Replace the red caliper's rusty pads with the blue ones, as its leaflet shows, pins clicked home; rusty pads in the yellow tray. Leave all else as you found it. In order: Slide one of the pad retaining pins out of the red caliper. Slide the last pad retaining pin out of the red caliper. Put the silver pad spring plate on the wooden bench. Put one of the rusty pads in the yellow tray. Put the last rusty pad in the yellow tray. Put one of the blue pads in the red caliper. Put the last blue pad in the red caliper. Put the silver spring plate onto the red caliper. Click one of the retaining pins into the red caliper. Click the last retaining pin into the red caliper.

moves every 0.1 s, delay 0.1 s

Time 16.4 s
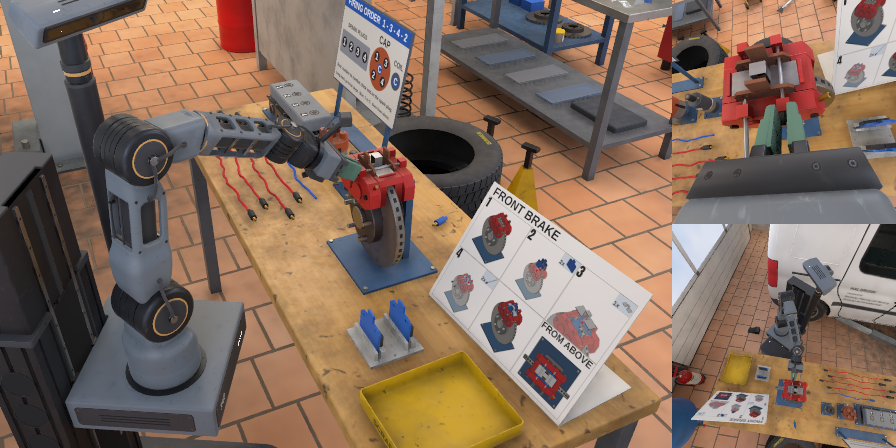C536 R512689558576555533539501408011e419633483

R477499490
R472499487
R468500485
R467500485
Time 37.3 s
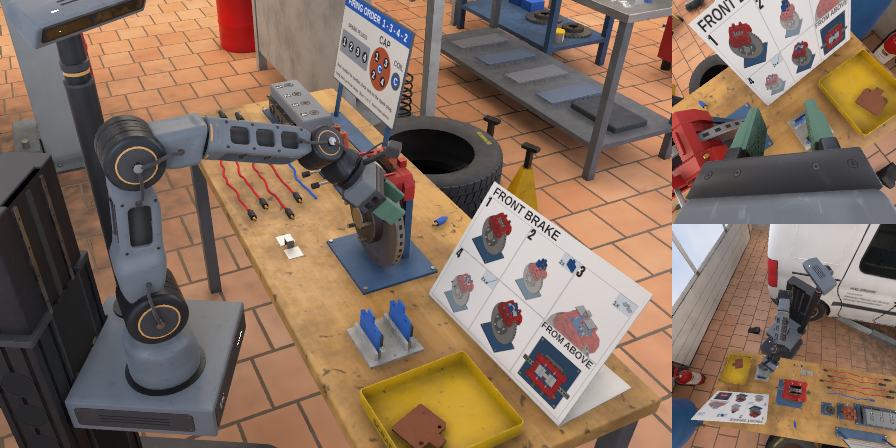C536 R530683516576565497496500400049e418633481

R496485551501488497500
R497489552501487497500
R499492553501487497500
R500495554501488497500
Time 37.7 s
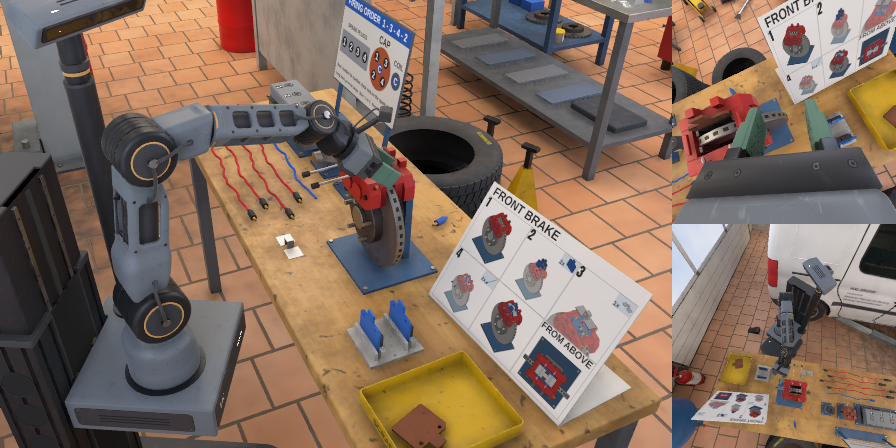C536 R529677539578561511515500401049e422633484

R501497554501488497500
R501498553501488497500
R501501551501489497500
R502509542502491498500
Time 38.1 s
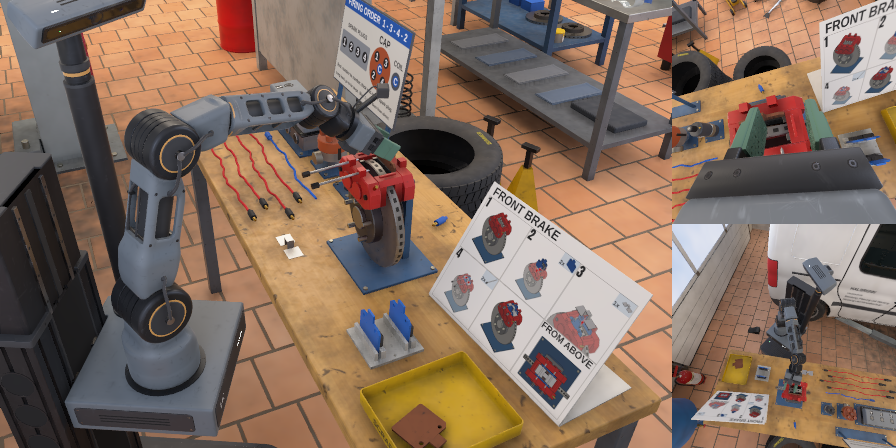C536 R530675562577558526532500405049e429635492

R503516531502493498500
R504519516501496499500
R503519506
R502512500
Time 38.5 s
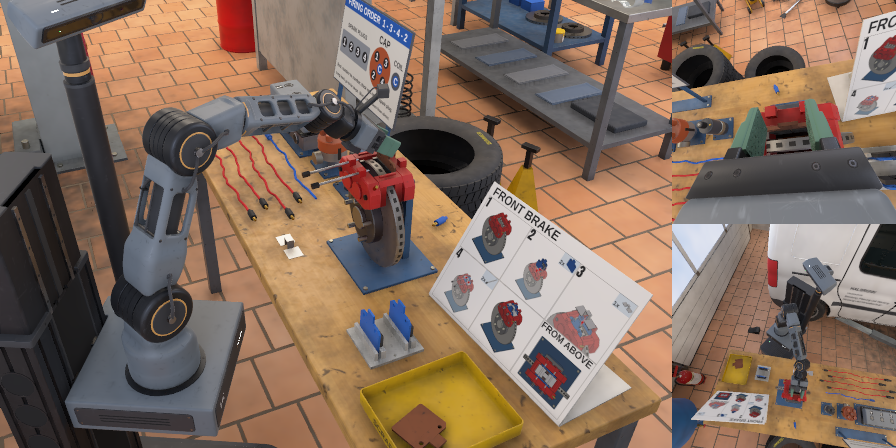C536 R532682574576556533540500408049e434638499

hold
hold
R500500500500500500460
R500500500500500500460
R500500500500500500460
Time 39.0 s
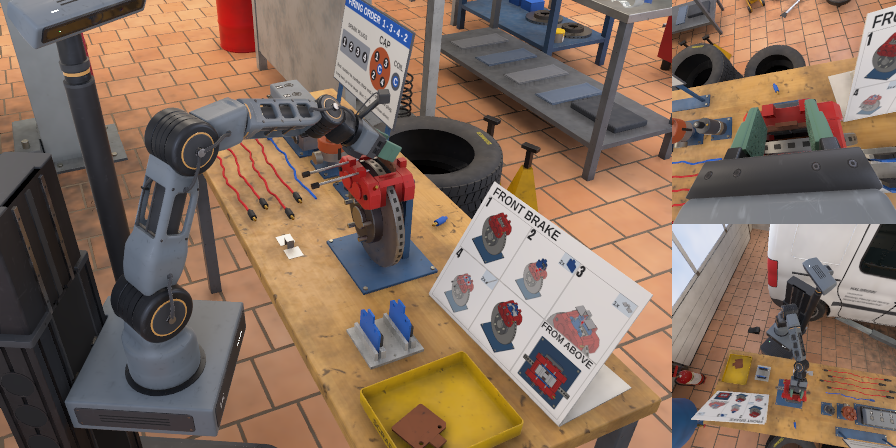C536 R532684574576556533540500408049e435639499

R500500500500500500460
R500500500500500500464
hold
hold
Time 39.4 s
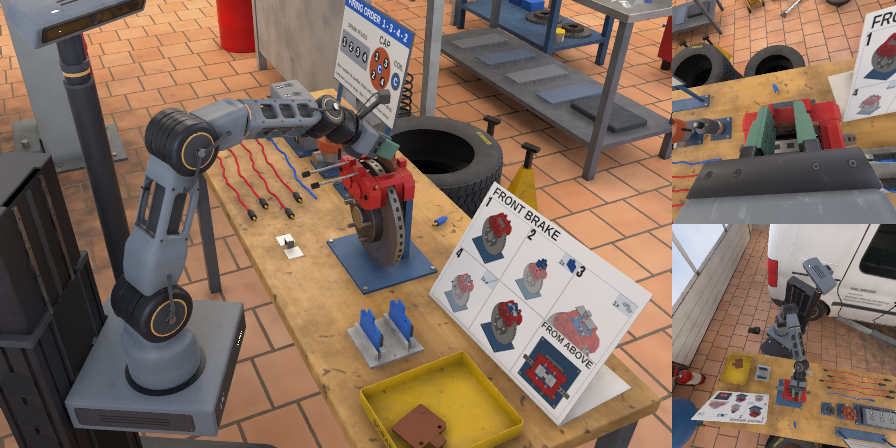C536 R532684574576556533540500408026e435639499

hold
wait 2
R499487501
R499473501
R498463500
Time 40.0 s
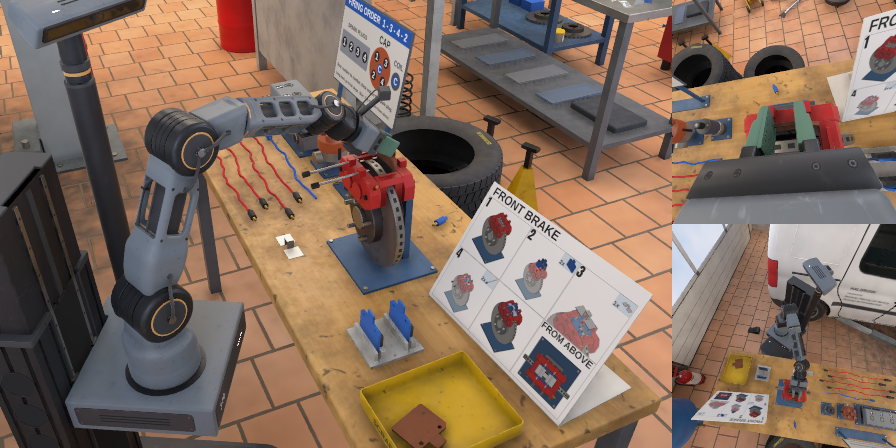C536 R532680574576556532539500408026e435638499

R499460500
R500459496500501500500
R502463488500503501500
R507478471500507502500
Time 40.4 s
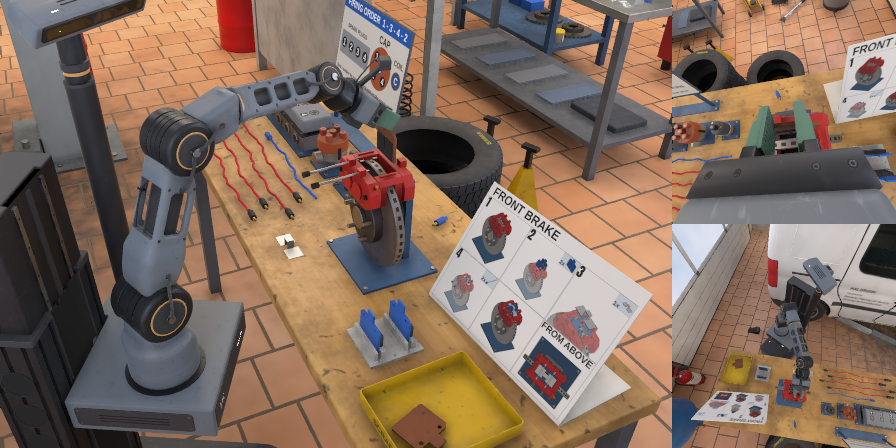C536 R532663572576557532538500408026e433638498

R512496455499512503500
R514505447498514504500
R513509447498514505500
R513512447499515506500
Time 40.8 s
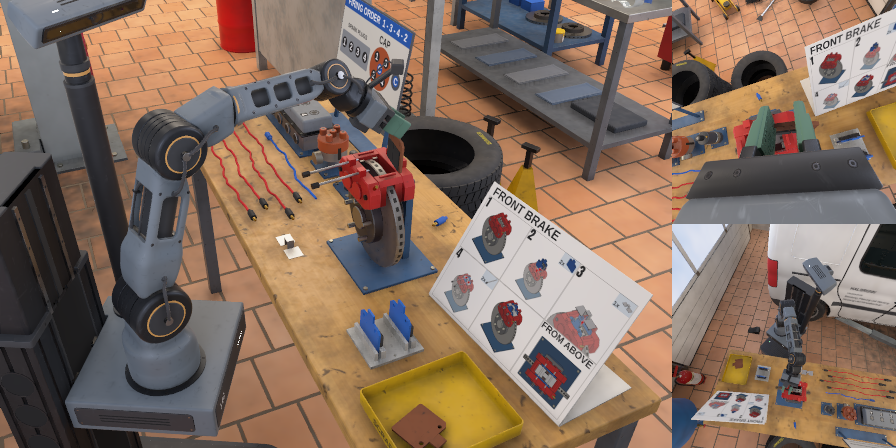C536 R536662552577561517522500402026e431636493

R513513448499515505500
R513515448499514505500
R513518448500515505500
R512521449500515506500
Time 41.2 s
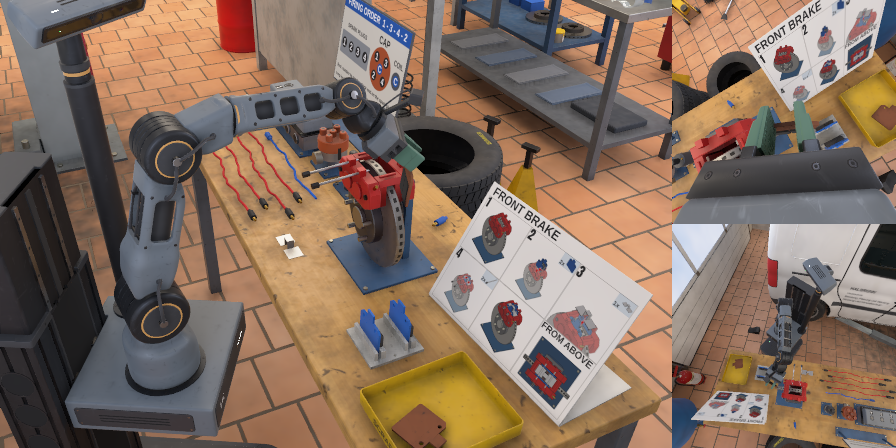C536 R541668529574568500500501400026e431635488

R511524453500515506500
R510528454500515505500
R510531456500515505500
R510534459501514505500
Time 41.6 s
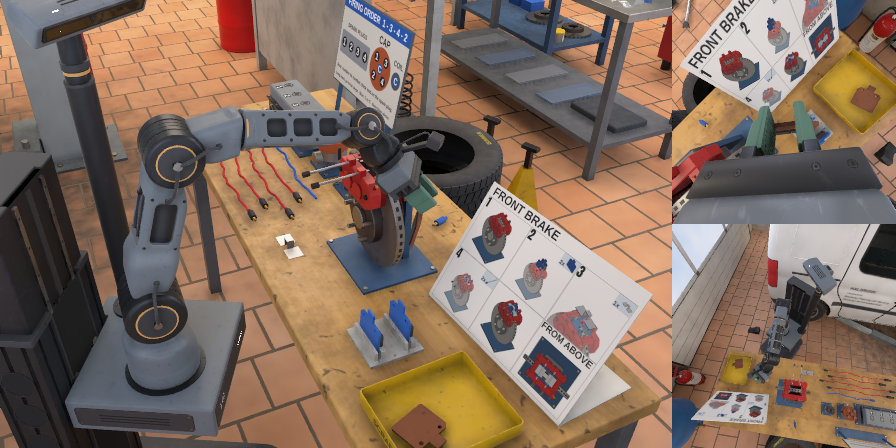C536 R546680508566574485477500403026e433636486

R510537460501514505500
R508537462501514505500
R507537463502514505500
R508537463502514505500
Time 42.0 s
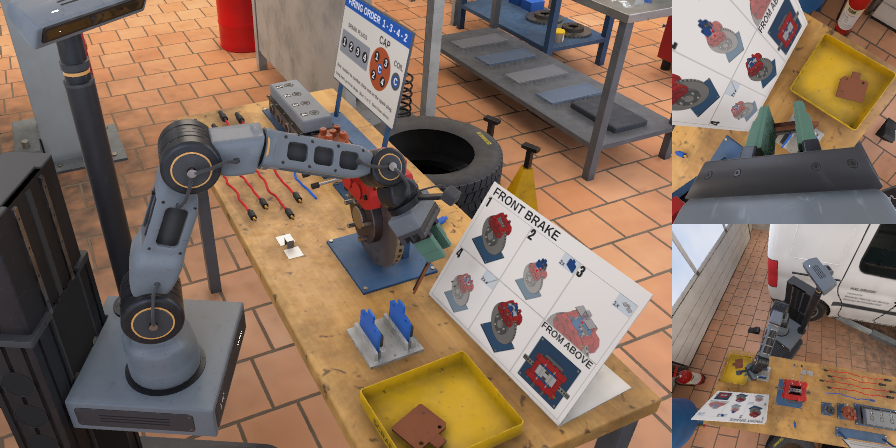C536 R549696490556579474457500410026e440638485

R508538463502514505500
R508537464502514504500
R508537464502514504500
R508535466503513504500
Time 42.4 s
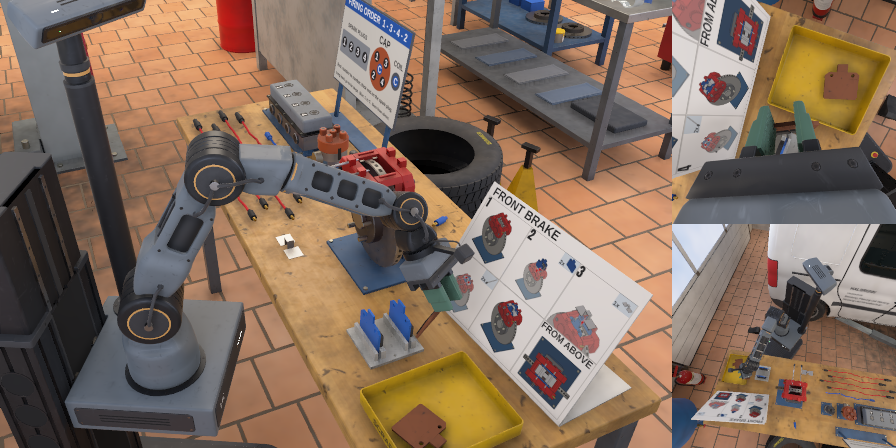C536 R553714473543583466438500421026e451642483

R507531470503512503500
R504521479502508502500
R502512488501505501500
R501504495
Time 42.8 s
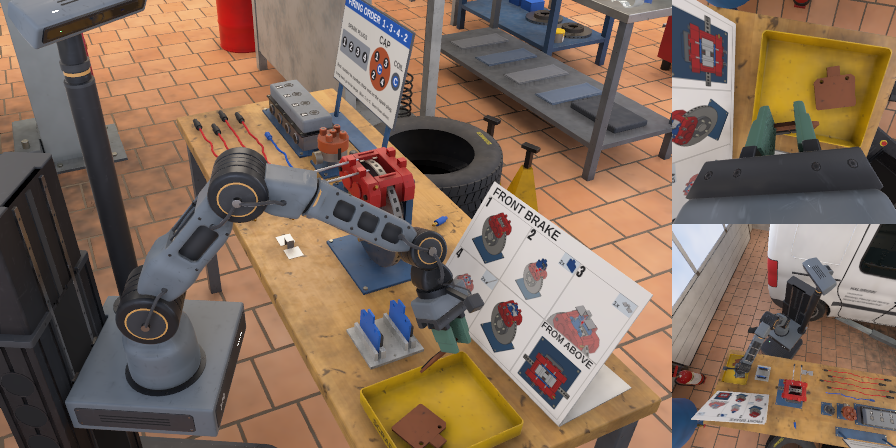C536 R555726462534586463427500432026e460648480

hold
hold
hold
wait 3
R500511500500500501505
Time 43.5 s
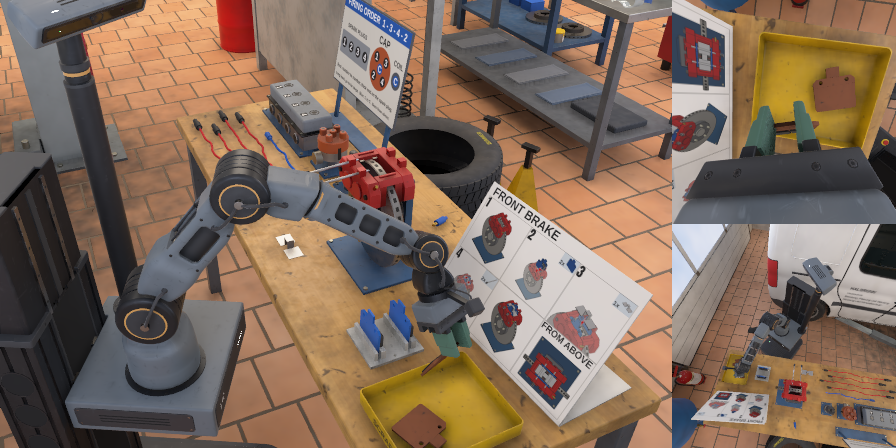C536 R555727461534586463426500433026e462649479

R500523500
R500529500
R501527499
R505522494499500499500
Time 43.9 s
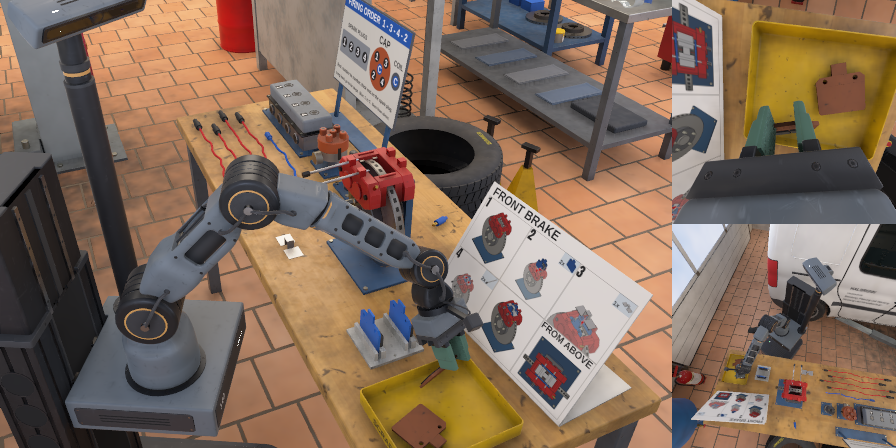C536 R556737461533587463426499433026e465651480

R510518489498501497500
R511517488497500497500
R511520488496500497500
R510523489496500497500
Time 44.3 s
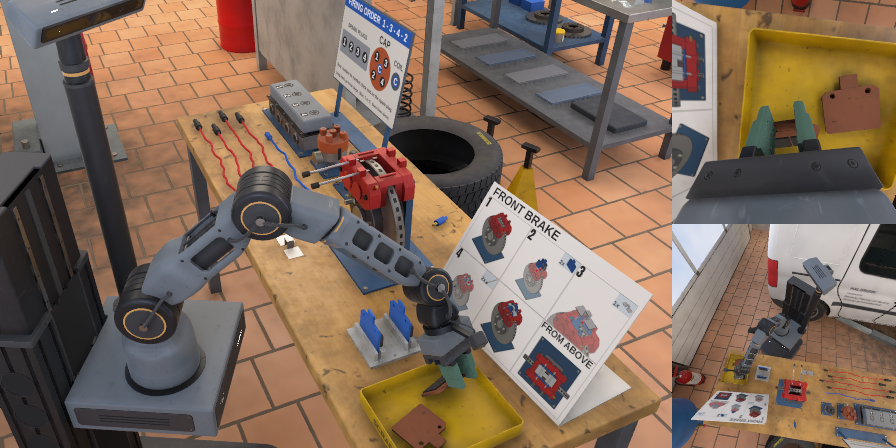C536 R560745456536584460426500433026e470656478

R508521491496500497500
R505520494496500497500
R504518496496500497520
R502511498
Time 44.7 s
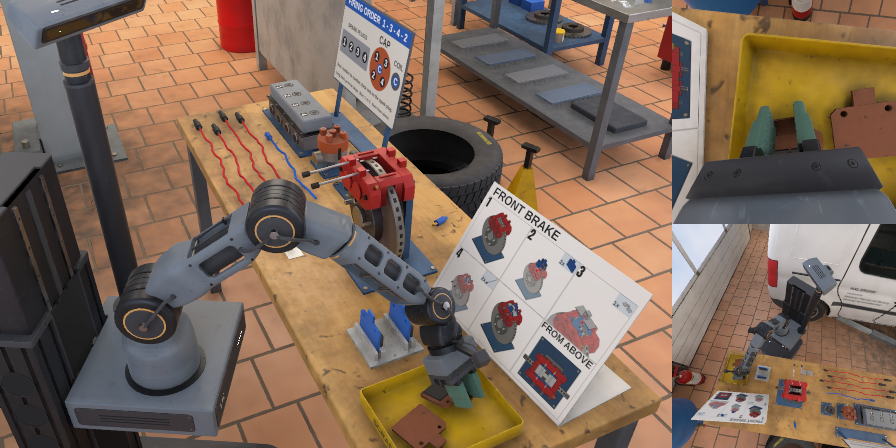C536 R563753453540580456425500433026e475662477

hold
R500500500
hold
hold
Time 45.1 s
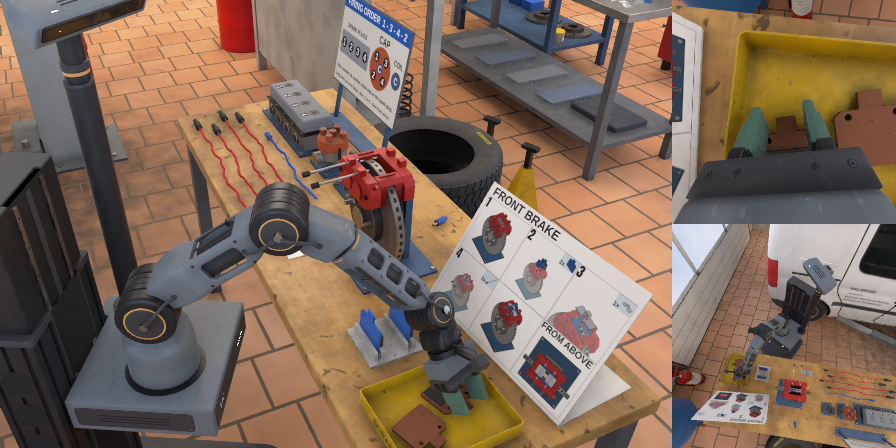C536 R563755452540579454425500433046e477664478

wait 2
R500488499
R499476500
R496467504500505500500
R492466509500511500530
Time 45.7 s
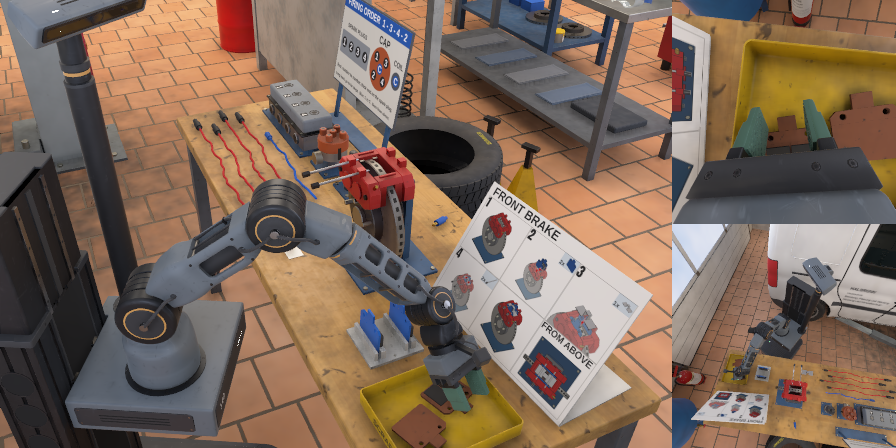C536 R563750452541579454425500433046e475661478

R486472516500521500500
R480479523500529500500
R478484526499532500500
R477485527499534501500
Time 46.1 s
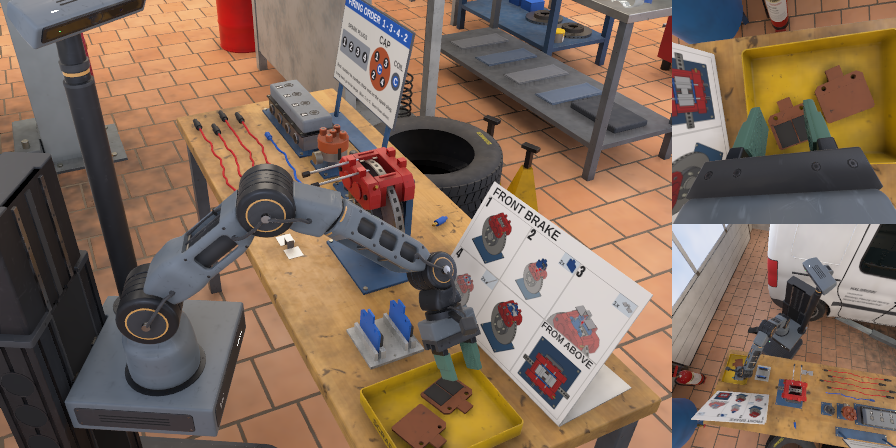C536 R557738459526579445409500458046e471657483

R475487528500535501500
R474488528500534500500
R473489527500534500500
R473490527500534501500
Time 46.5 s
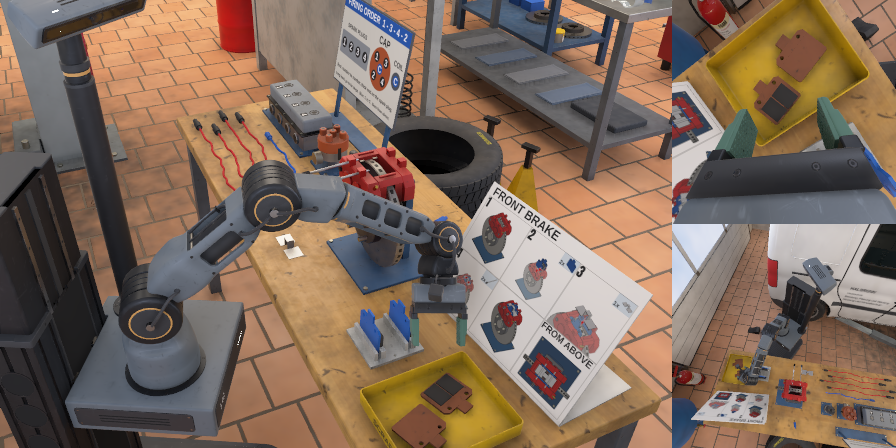C536 R547731471495579439400500508076e472659489

R472492528500534501500
R471493528500534500500
R470493528499534501500
R471494527500533501500
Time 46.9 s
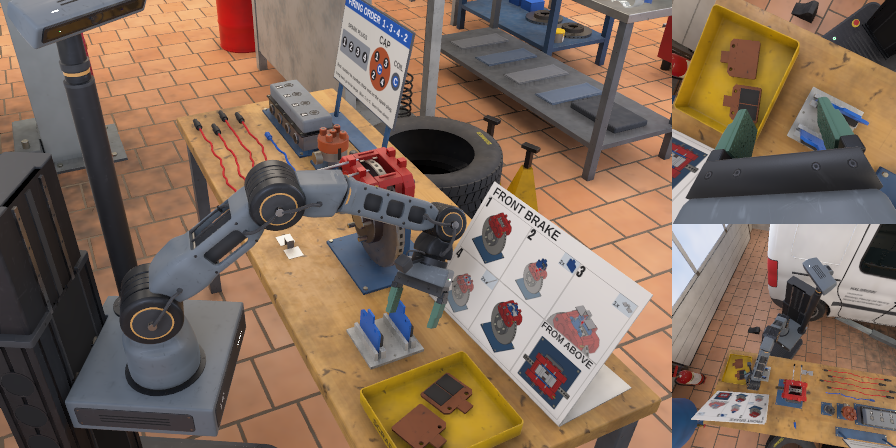C536 R535728484466580450417500556076e473661492

R473495526500531500500
R476495522500527500500
R484497515500519501500
R491498509500512501500
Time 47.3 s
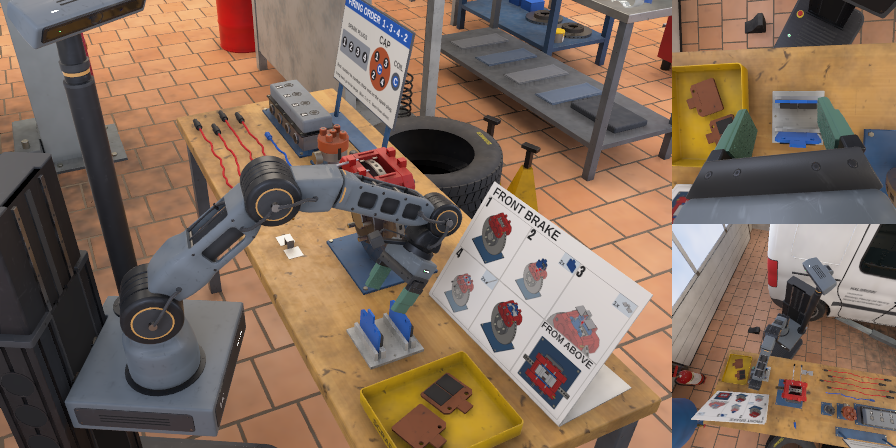C536 R523725496448580470451500587076e471659493

R496499504
R498500501500502500500
hold
hold
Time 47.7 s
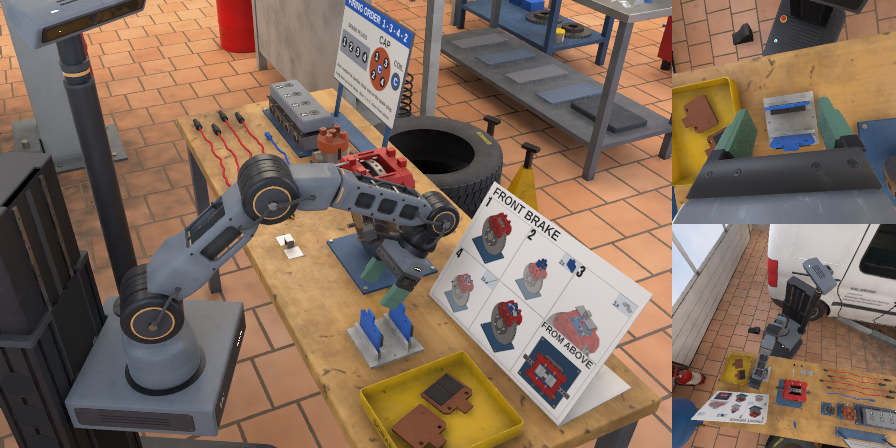C536 R521725498444580476460500592076e470658492

hold
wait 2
R496509497500500500472
R493518494
R491523493500500499500
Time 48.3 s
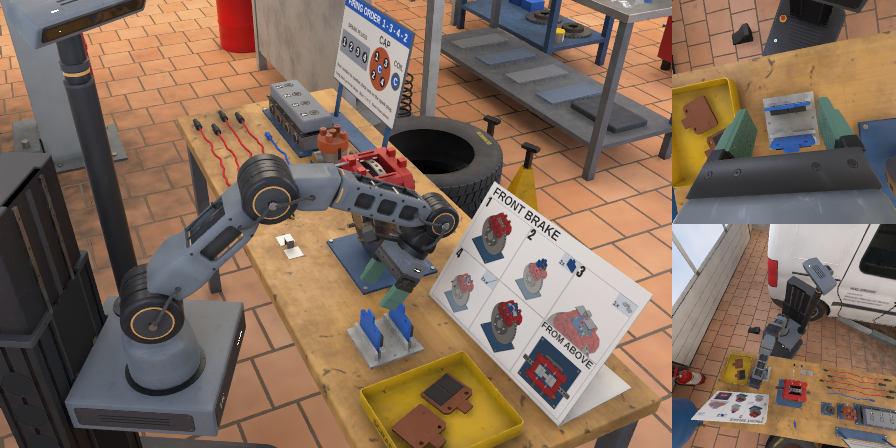C536 R520726498444580476461500592076e470658492

R490523493
R491519495
R493515496
R497508498
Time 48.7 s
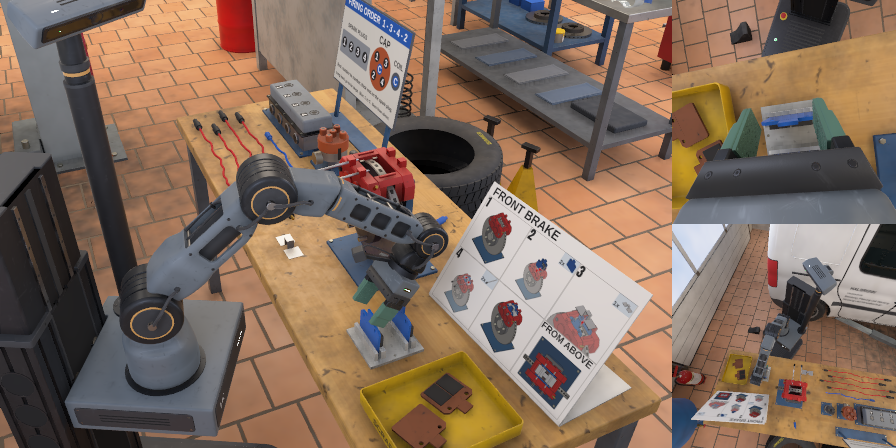C536 R516736495445580476461500592061e470657491

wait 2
R500499500500500500460
R500499500500500500460
R500500500500500500460
hold
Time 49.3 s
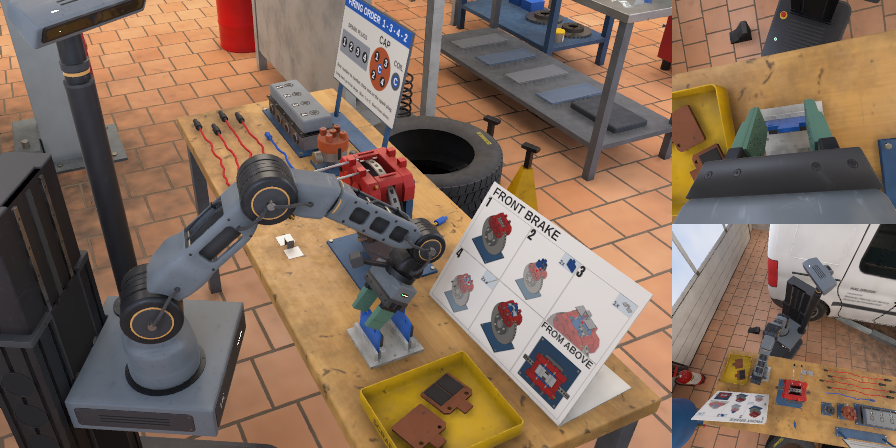C536 R515738494445580476461500592048e470658491

hold
R499500500500500500462
hold
R500500499
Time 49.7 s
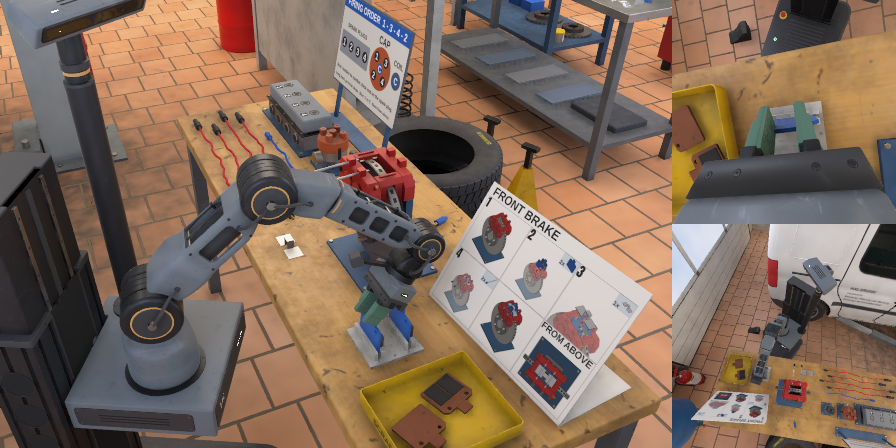C536 R515738495445580476461500592026e470657491

hold
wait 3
R500487499
R500473499500499500500
R500462501500496500500
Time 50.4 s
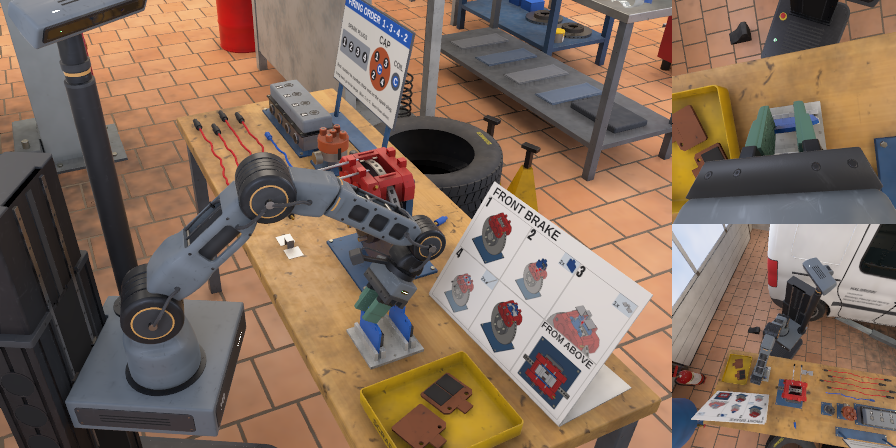C536 R515734495445580477461499592026e469657491

R501458504499491500500
R503459509500482500500
R505461512500474500500
R506462514500470500500
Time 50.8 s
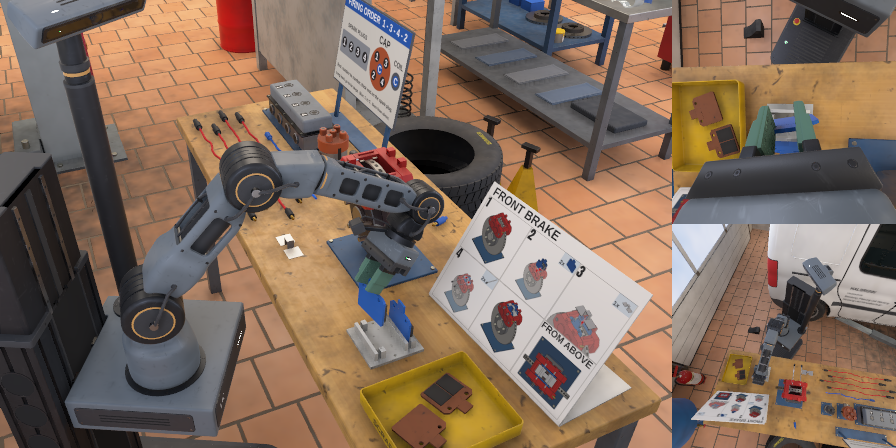C536 R516717497451580466442500582026e463652492

R506464515501469500500
R506465515501470500500
R506466515500470500500
R506465515500469500500
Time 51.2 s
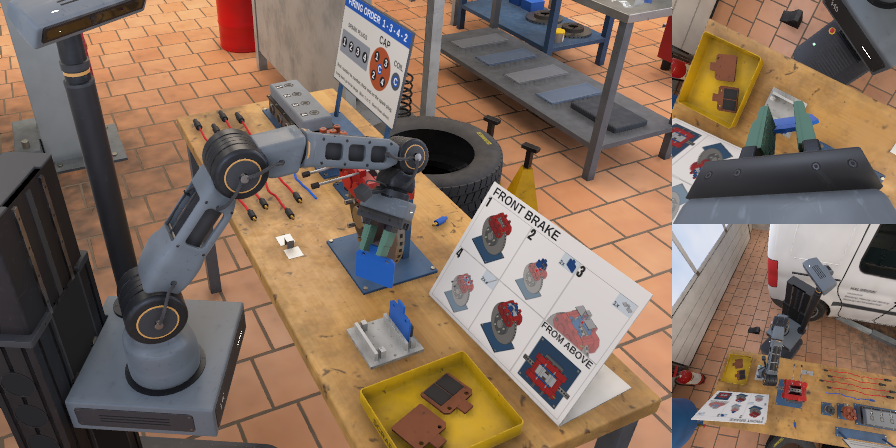C536 R519701504472580447412500547026e457648497

R507464516500469500500
R507465517501469500500
R507466517501470500500
R506466517500470499500
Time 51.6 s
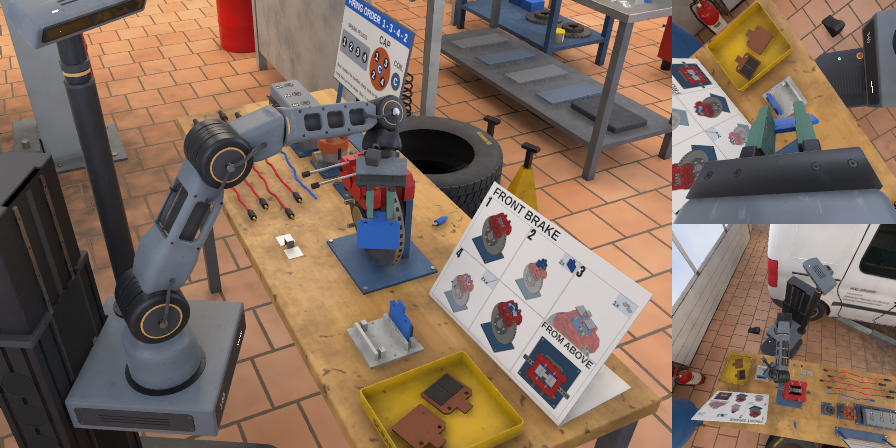C536 R522685511500580441400499500026e450644499

R506468519500469499500
R506471522501470500500
R506474524501470500500
R506478527500469500500
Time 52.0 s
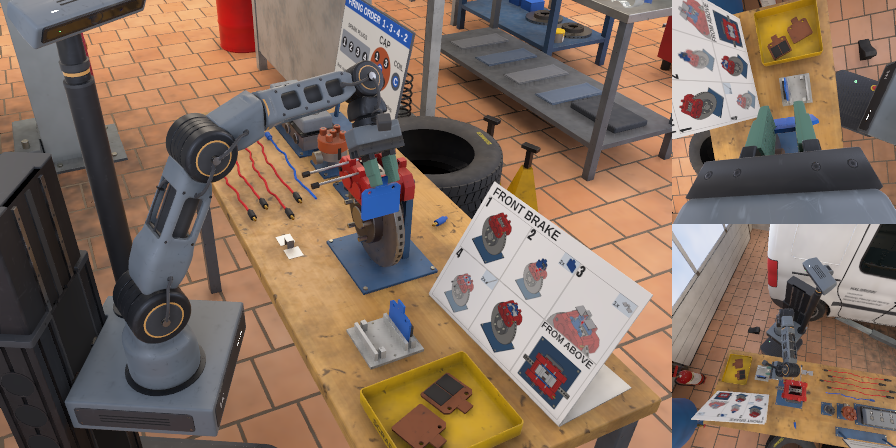C536 R525671520527580447411500455026e443641499

R505481529500469500500
R505486533501469500500
R505490535501470500500
R504494537500470500500
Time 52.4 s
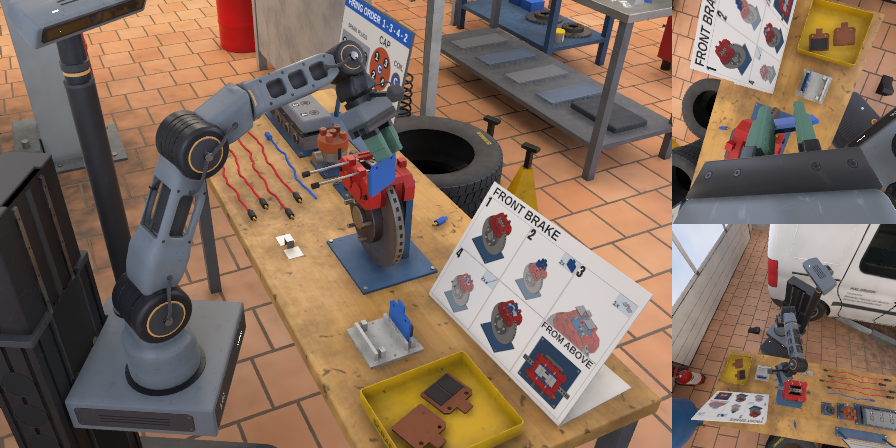C536 R528664534548580466442500419026e439640499

R504497540500469501500
R503498542501469501500
R503499542501470500500
R502500542501469500500
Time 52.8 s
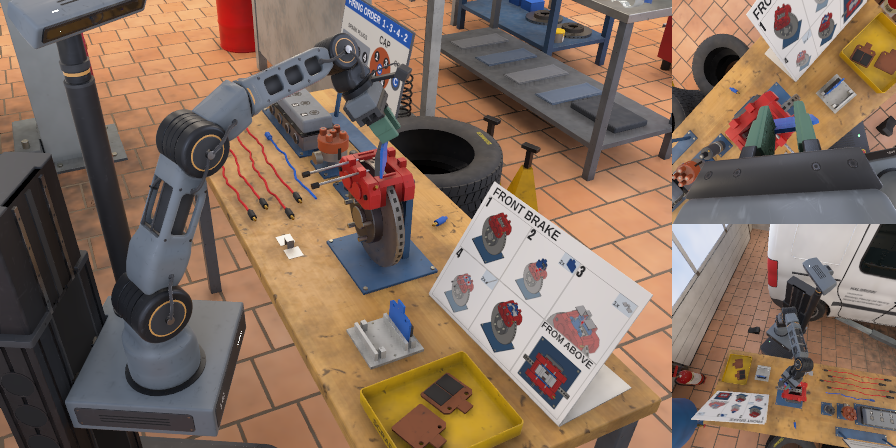C536 R530662552559581491486500401026e439640501

R502501541501470501500
R502503539501471500500
R501507535501474500500
R500510521500484501500
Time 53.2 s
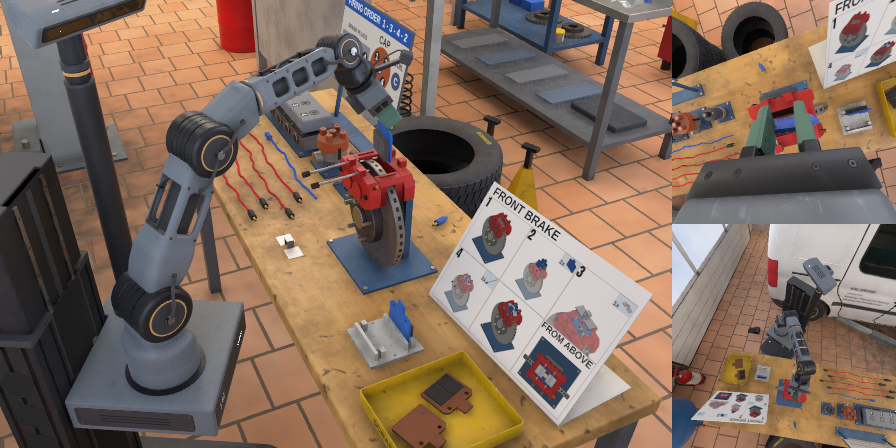C536 R531664570557580518530500405026e442643505

R500512508500494501500
R500509502
hold
R500500499500500500500
